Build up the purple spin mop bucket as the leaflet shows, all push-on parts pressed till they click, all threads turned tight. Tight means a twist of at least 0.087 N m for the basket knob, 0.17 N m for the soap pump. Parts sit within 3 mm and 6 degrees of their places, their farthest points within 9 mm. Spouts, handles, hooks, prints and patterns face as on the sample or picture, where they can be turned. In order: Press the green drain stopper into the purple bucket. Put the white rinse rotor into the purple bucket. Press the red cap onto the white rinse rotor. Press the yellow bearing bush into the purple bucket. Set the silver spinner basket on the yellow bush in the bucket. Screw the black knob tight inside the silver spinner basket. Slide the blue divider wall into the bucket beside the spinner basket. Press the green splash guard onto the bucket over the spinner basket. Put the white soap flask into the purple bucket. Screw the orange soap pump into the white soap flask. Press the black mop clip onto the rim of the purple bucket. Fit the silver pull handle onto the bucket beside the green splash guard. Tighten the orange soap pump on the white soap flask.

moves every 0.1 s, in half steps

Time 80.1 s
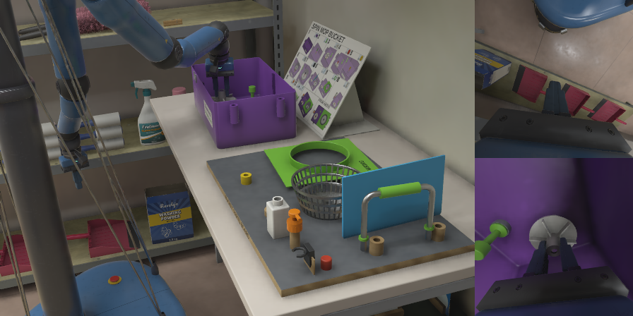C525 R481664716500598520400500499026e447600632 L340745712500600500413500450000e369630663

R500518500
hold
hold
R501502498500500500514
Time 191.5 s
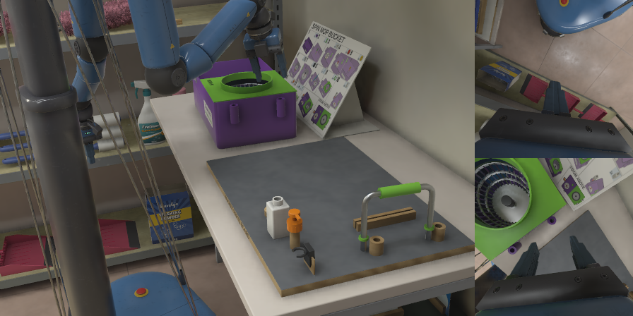C525 R521620624521596519596483479062e457595561 L363710690501600500418500443000e395595643

hold
hold
hold
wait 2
L497500501
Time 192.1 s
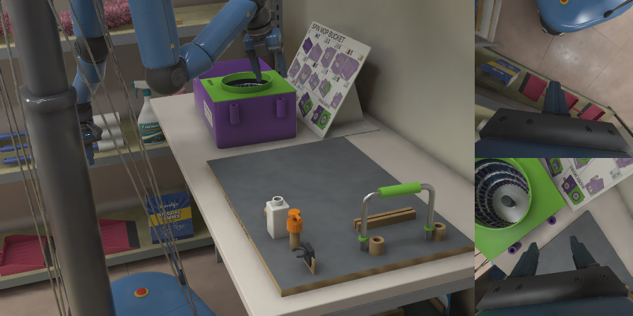C525 R521620624521596519596483479062e457595561 L362711690500600500418500443000e395595643

L497500503
hold
hold
hold
B502503501
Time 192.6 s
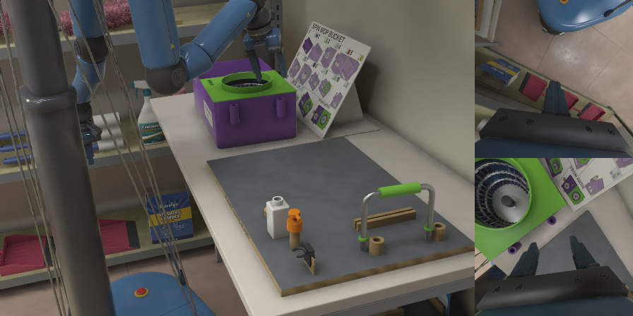C525 R521620624521596519596483479062e457595561 L362711690500600500418500443000e394595644

B509512504
B517525508
B524537511
R499502515498500499500 B528544514
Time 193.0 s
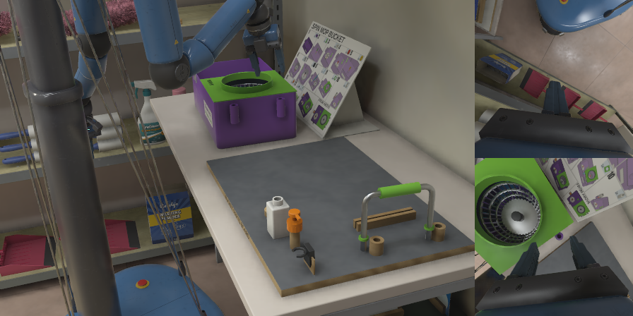C525 R520620640520596520597483481062e457595573 L360710703500600501419500441000e393595655

B530546515
B528543514
B523535511
B515523507
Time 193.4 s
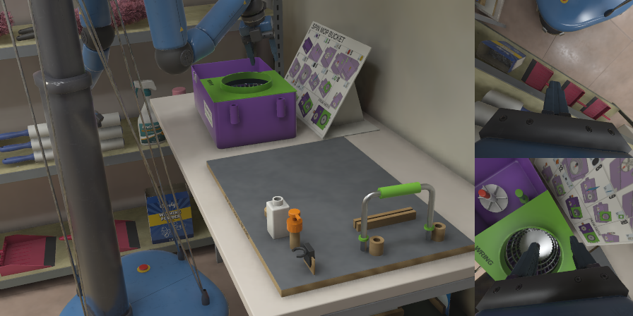C525 R518621669520596519597483485062e458595598 L355711724500600499422499438000e390595677

B506510503
hold
hold
R500498496
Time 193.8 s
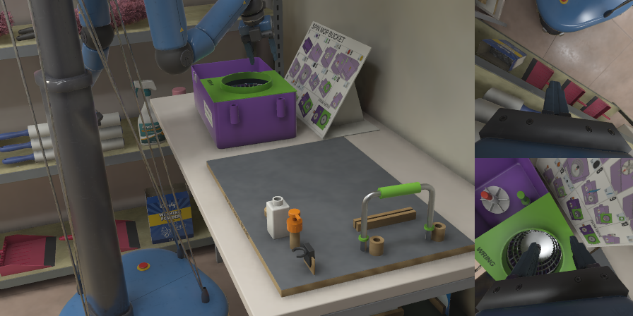C525 R517620668520596521597483485062e457595601 L354710724500600500422500437000e390595680

hold
L500502504
hold
hold
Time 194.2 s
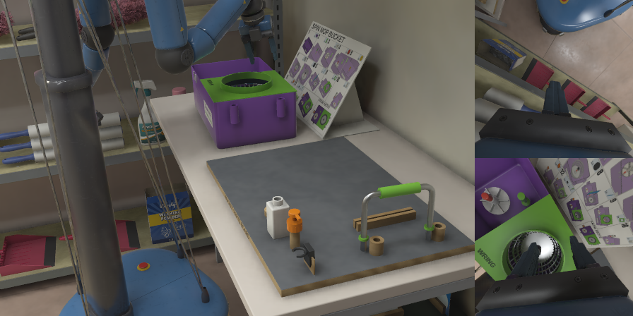C525 R517620669520596520597483485062e457595601 L354711725500600500422500437000e390595680

hold
hold
R503500481
R508500464
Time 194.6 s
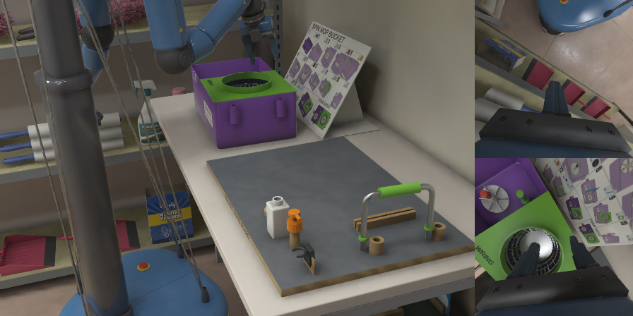C525 R518620666520596520597483485062e457595601 L354710724500600500422500437000e390595680

R515502435
R519506410
R521510395496498503500
R521512391493496505500
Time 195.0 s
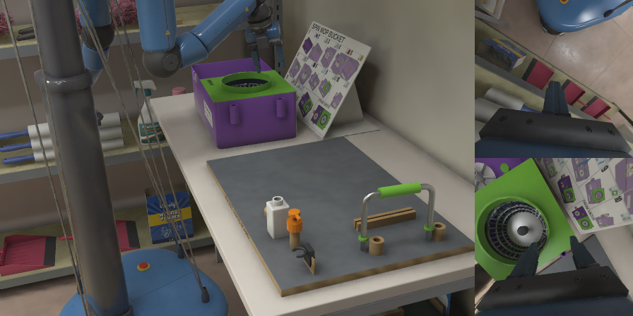C525 R522622646518596519598484487062e450595594 L354710724500600500422500437000e390595680

R521514391489494508500
R519516390488490509500
R516518390488490509500
R514518391489492508500
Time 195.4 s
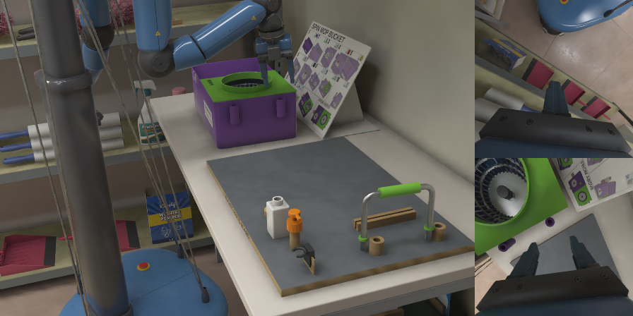C525 R526626622511599513599490494062e447595595 L354711724500600500422500437000e390595680

R510520389490492506500
R506520389493490505500
R501520389494490503500
R499522388492490502500
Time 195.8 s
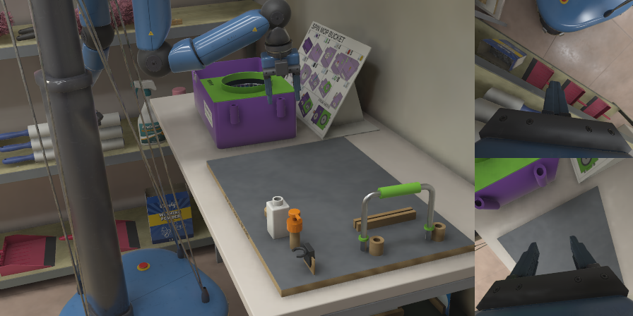C525 R527630597507599509600493502062e447595597 L354710724500600500422500437000e390595680

R497522389492490502500
R493522391493492501500
R491522391493492501500
R488524389491490500500
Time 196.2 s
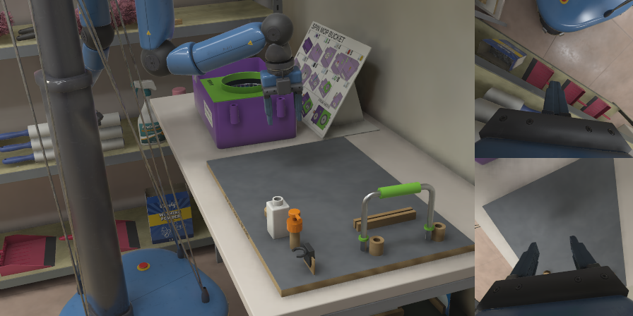C525 R525635573506600505599494509062e449595598 L354711724500600500422500437000e390595680

R485522389491490500500
R485520389491490500500
R485520389489492499500
R485518389488492500500
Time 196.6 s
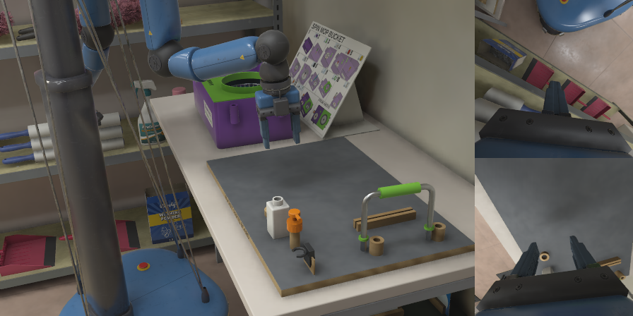C525 R521640549506600500599494516062e453595596 L354710724500600500422500437000e390595680

R486516388488490500500
R487514386488490500500
R487512386487492502500
R487510386487492502500
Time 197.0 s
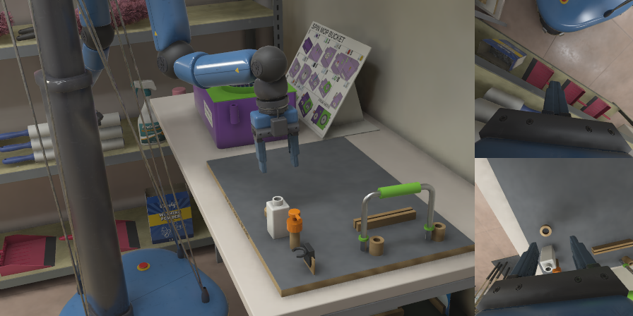C525 R518643524506600492597496523062e460595589 L354710724500600500422500437000e390595680

R488510389489490503500
R490510397489492503500
R495510422492494502500
R498508449495496502500
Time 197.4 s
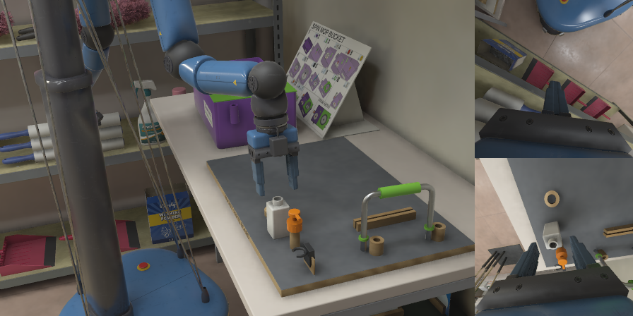C525 R516646505505599487596499529062e466593578 L354710724500600500422500437000e390595680

R500504475
hold
hold
hold
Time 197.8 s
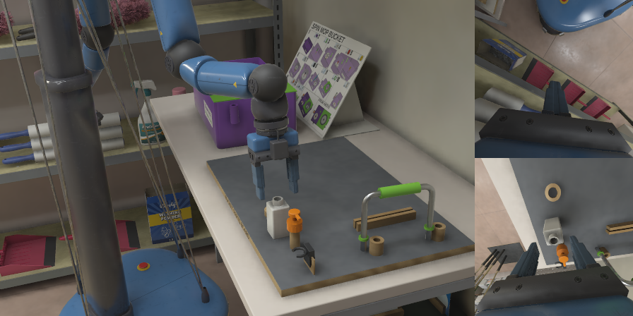C525 R516646503504599486596500529062e467592576 L354711724500600500422500437000e390595680

hold
hold
hold
hold
R499500502
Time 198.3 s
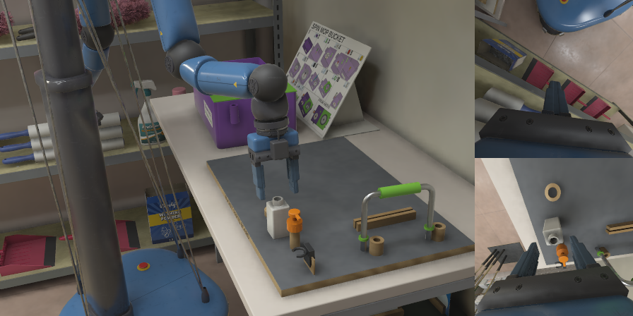C525 R516646503504599486596500529062e467592577 L354710724500600500422500437000e390595680

hold
hold
hold
R500508500
R500520500
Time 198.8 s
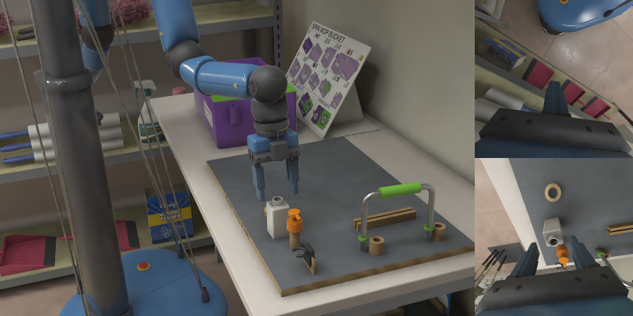C525 R516647503504599486596500529062e467592577 L354710724500600500422500437000e390595680

R500532500
R501540498500500500486
R501534498
R500524500
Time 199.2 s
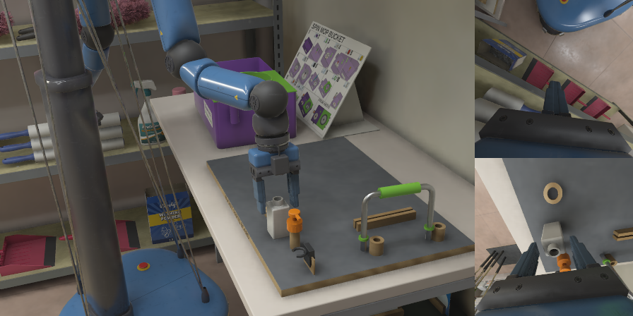C525 R516655503504599486596500529059e467592576 L354710724500600500422500437000e390595680

hold
R500502500
hold
R500500500500498500488
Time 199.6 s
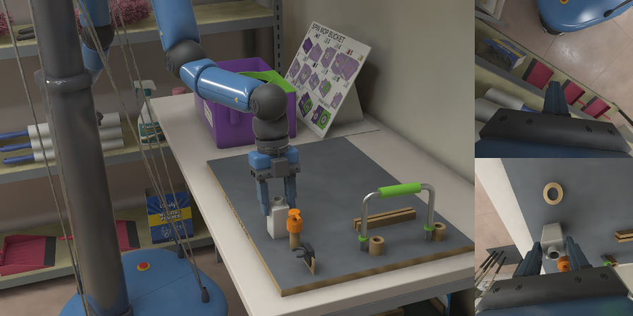C525 R516656503504599486596500529041e467592576 L354710724500600500422500437000e390595680

hold
hold
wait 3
R500492500
R501480503
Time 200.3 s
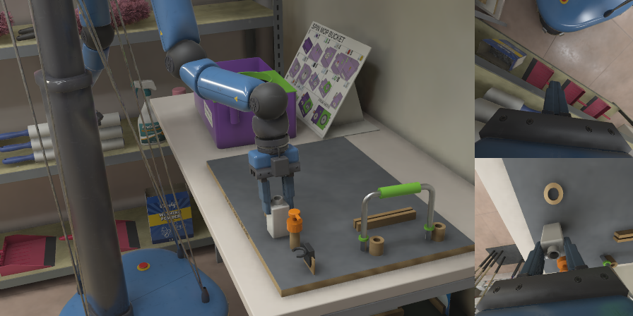C525 R516655503504599486595500530039e467592576 L354710724500600500422500437000e390595680

R501458510499490502500
R503440524498478504500
R507432549498470504500
R510434574499466502500
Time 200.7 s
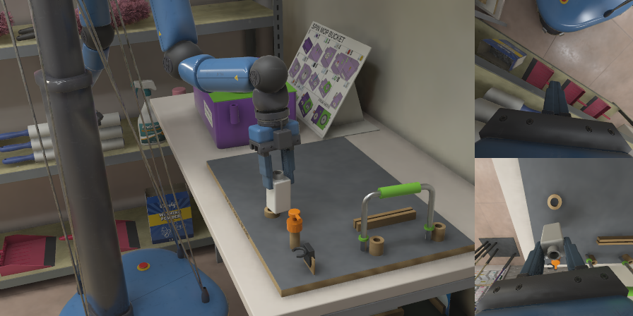C525 R517642511505599485589502546039e465593581 L354710724500600500422500437000e390595680

R513444589499464502500
R515454597498464504500
R516464600499464502500
R518470601500462500500
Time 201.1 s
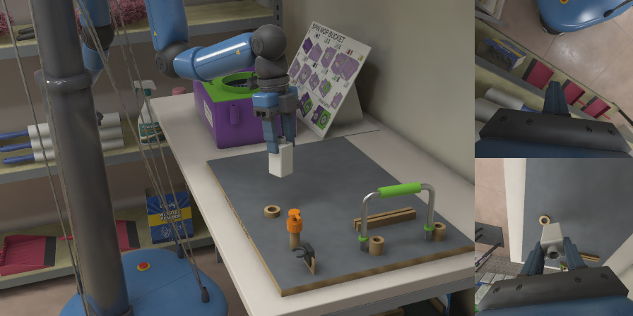C525 R520632532508599485573504569039e459595591 L354710724500600500422500437000e390595680

R521474605500462500500
R522476605498464499500
R522476605498464499500
R525476605501462498500
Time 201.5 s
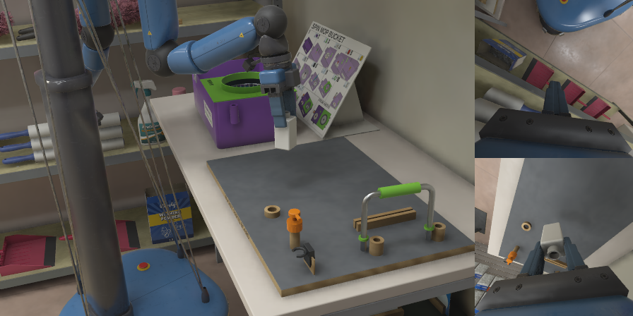C525 R525626555512598486551506586039e452595597 L354710724500600500422500437000e390595680

R525476605502462496500
R524478606502462496500
R522478605502464496500
R521478607503464495500
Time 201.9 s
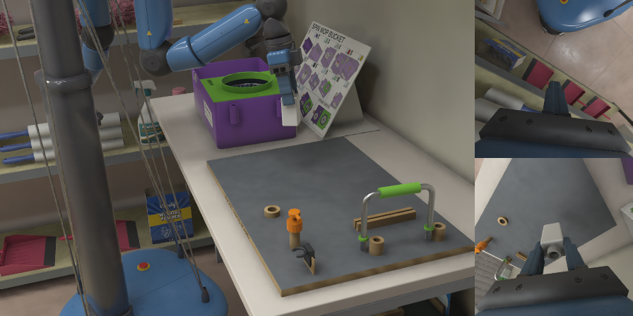C525 R530621578518598490525505597039e448595598 L354710724500600500422500437000e390595680

R519478608505462496500
R516478609505462496500
R511480610505462496500
R506482610506462494500
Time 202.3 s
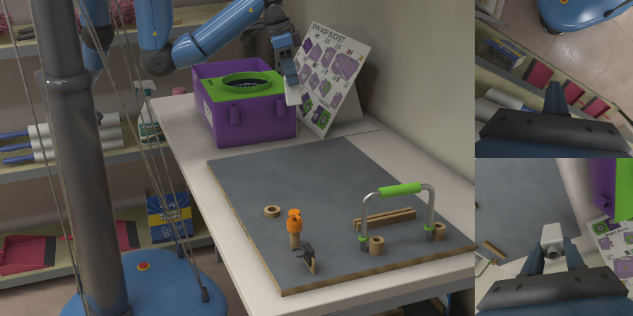C525 R533616602523597499496502600039e448595596 L354710724500600500422500437000e390595680

R499482611507462495500
R492484612506464497500
R485486610506464497500
R481488610506462497500
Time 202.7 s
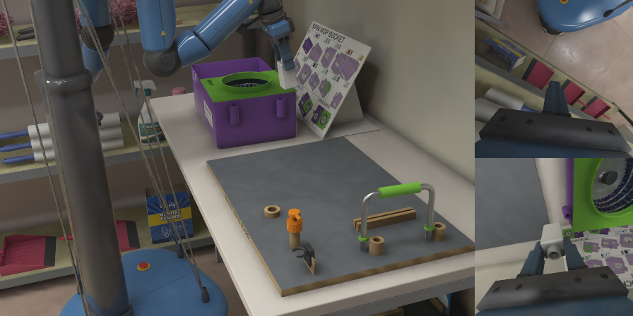C525 R531613626525596509469499595039e451595595 L354710724500600500422500437000e390595680

R475490609508462498500
R469492608507462499500
R464492608505462498500
R462494607505462498500
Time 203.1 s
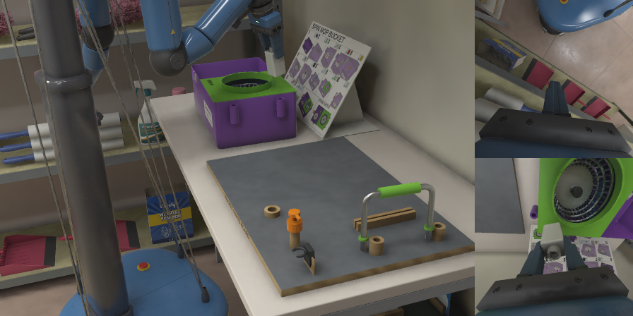C525 R523611650523596519443497582039e454595597 L354710724500600500422500437000e390595680

R459496605505464498500
R456496606504464500500
R453498604504462500500
R451500603503462499500
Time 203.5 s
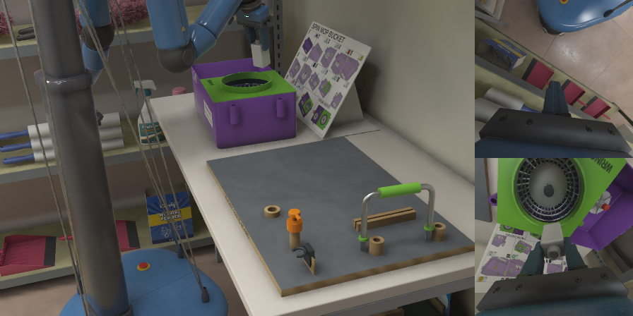C525 R513610672517595527423496563039e459595602 L354710724500600500422500437000e390595680

R452500601500464500500
R452500601500462500500
R452502601500462500500
R452504601498464499500
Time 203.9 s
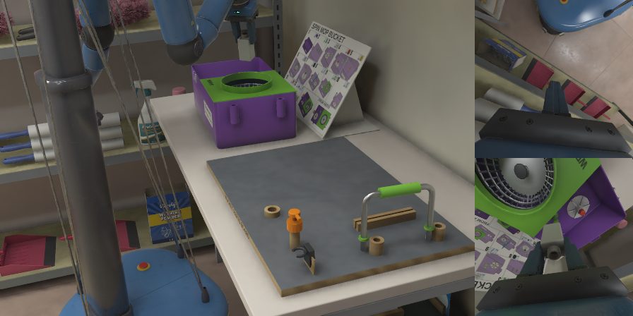C525 R503611694509595529408497539039e463593613 L354710724500600500422500437000e390595680

R454504602496464498500
R455504603494464499500
R456506601494464499500
R457508600494464499500
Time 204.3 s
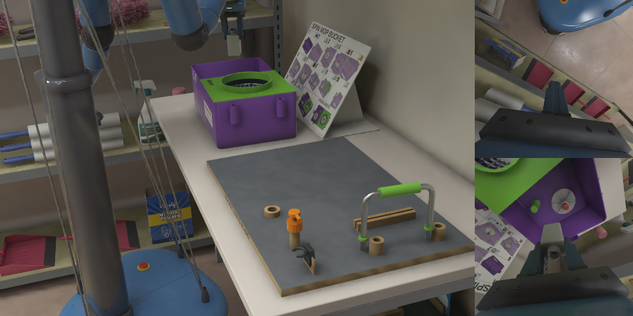C525 R493612716503596526401500513039e466588630 L354710724500600500422500437000e390595680

R460512599492464498500
R464516596489464499500
R468524588489466499500
R472530576491470500500
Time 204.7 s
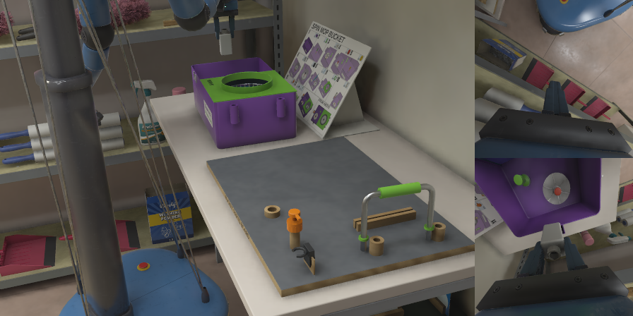C525 R485617736498598518401501486039e467578648 L354711724500600500422500437000e390595680

R480528553493476501500
R489522528496486500500
R496512511498494499500
R499502502500498500500
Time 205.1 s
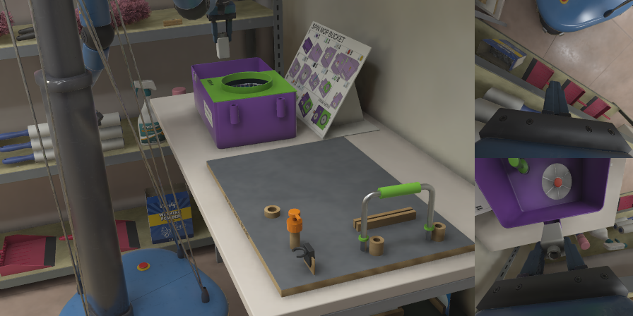C525 R483621742497599514403500477039e467572656 L354711724500600500422500437000e390595680

hold
hold
hold
R503510499503500504500
R505520498506500510500
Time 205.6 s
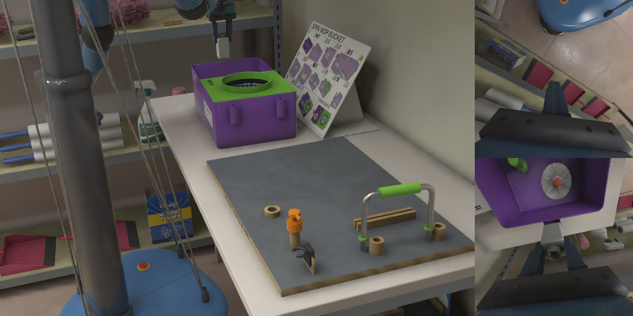C525 R483622742496599515403499477039e467572655 L354711724500600500422500437000e390595680

R506530497509500516500
R506534497511500517500
R505526498508500511500
R503514499
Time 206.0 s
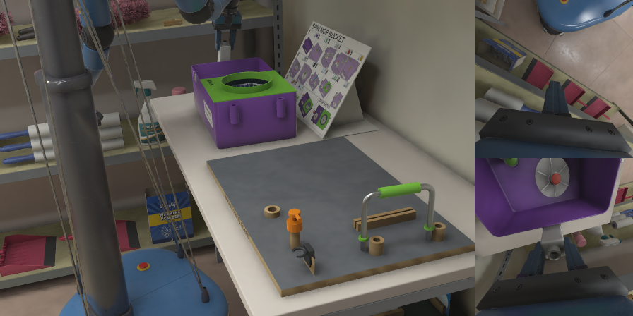C525 R485628741485596522403490476039e470574652 L354710724500600500422500437000e390595680

R504508497
R505504496499500497500
R500502500493500487500
R493506505486500479500
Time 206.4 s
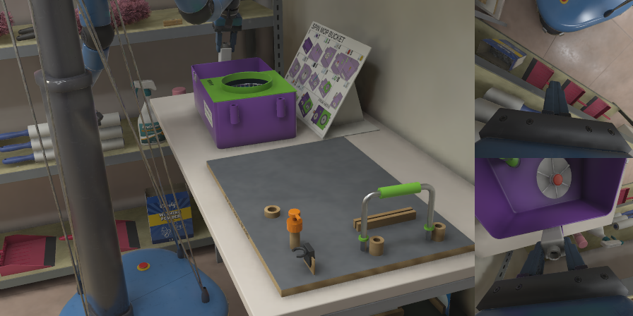C525 R485630741488597520403493476039e469574653 L354711724500600500422500437000e390595680

R493508505489500483500
R494508503496500491500
R496506503
hold
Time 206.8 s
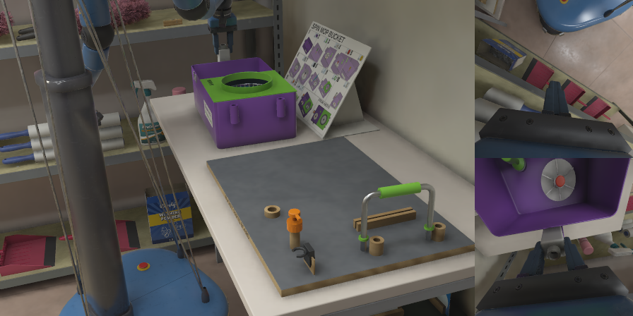C525 R484632742497599515403501477039e467572655 L354711724500600500422500437000e390595680

hold
hold
hold
hold
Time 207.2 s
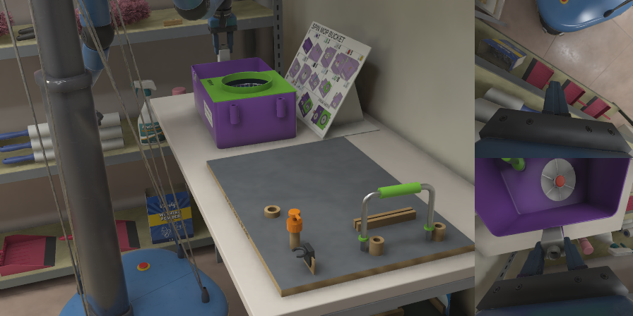C525 R483632742497599515403500477039e467572655 L354710724500600500422500437000e390595680

R497500501
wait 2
R500498500
hold
R500500500
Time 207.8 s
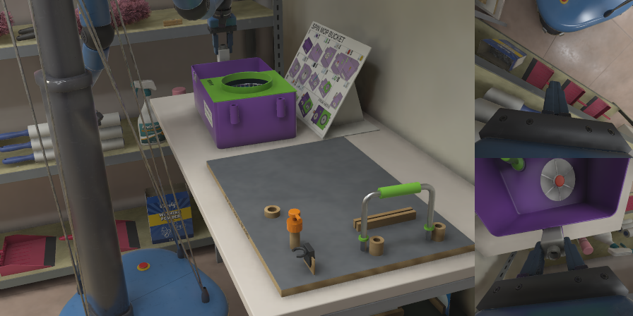C525 R483632742497599515403500477039e467572656 L354710724500600500422500437000e390595680

R500512500
R500528500
R500542500
R500546500
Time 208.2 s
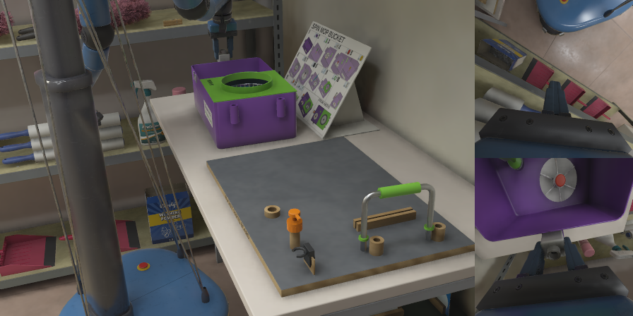C525 R483637742497599515403500477039e467572656 L354710724500600500422500437000e390595680

R500534500
R500516500
hold
hold
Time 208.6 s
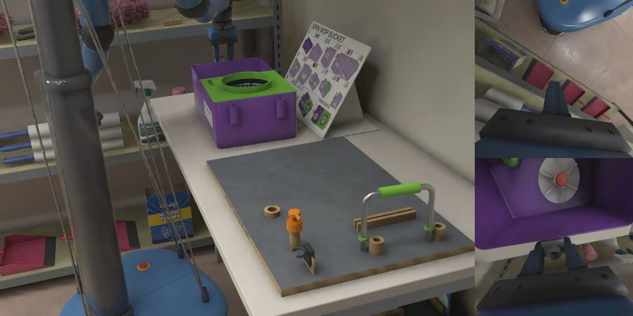C525 R483642742497599515403501477039e467571657 L354710724500600500422500437000e390595680

hold
R500502500499500502513
hold
hold
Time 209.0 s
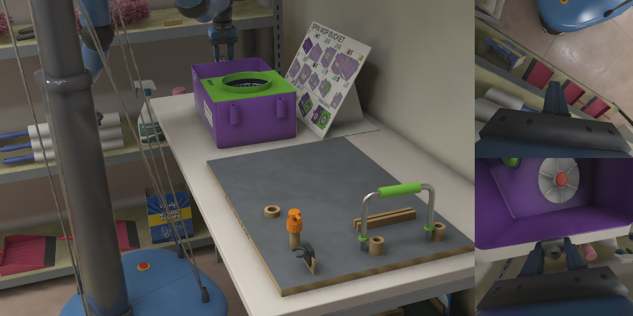C525 R483642742497599515403500477039e467571657 L354710724500600500422500437000e390595680

hold
hold
hold
hold
hold
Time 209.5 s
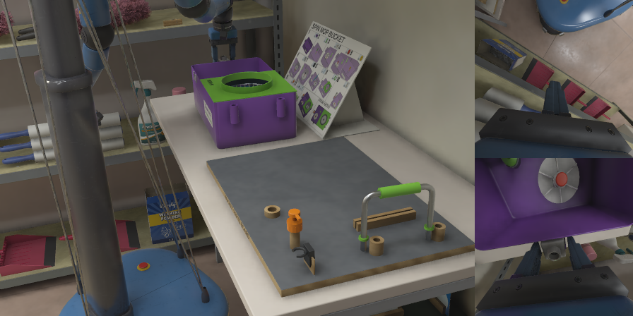C525 R483642742496599515403500477052e467571657 L354710724500600500422500437000e390595680

R500484500
R500470500
R500456500
R500448496500500500504
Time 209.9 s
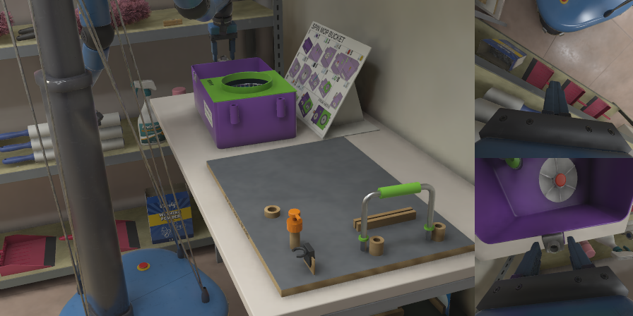C525 R483636742496599515403500477052e467572656 L354711724500600500422500437000e390595680

R506448476
R514454453
R524466427
R533478406
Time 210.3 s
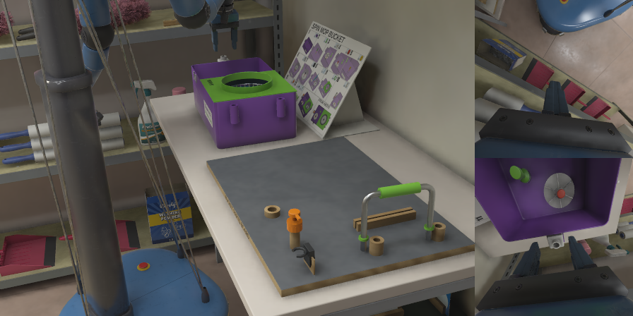C525 R486626733496599515403500477056e467579647 L354711724500600500422500437000e390595680

R538488397
R538494396498502499500
R539498398
R541500399498502499500
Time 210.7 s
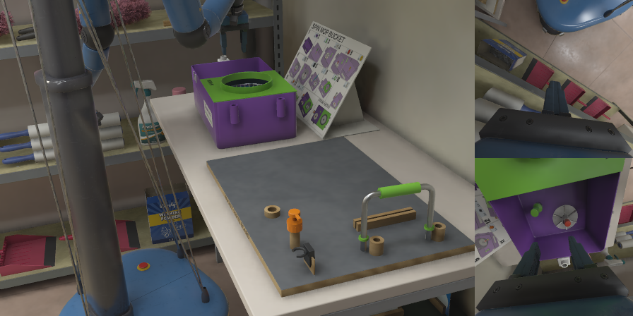C525 R494624710497599515403500477056e467588630 L354710724500600500422500437000e390595680

R541502399498502499500
R542502398498504499500
R542504398498504499500
R542504398499504497500
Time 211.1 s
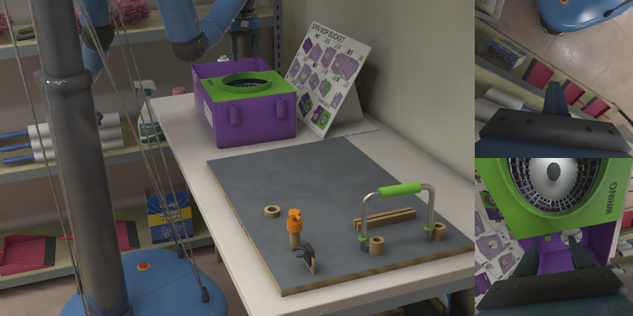C525 R504624688498599515402501480056e465593615 L354710724500600500422500437000e390595680

R540504397
R539506398496502498500
R539506398496504498500
R538506397497504496500
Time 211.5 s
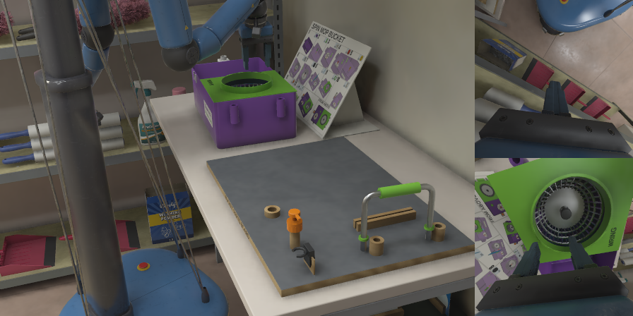C525 R512625666500599514402502482056e460595604 L354710724500600500422500437000e390595680

R537508395497504496500
R537508395497504496500
R534508396497504496500
R531508394495504497500
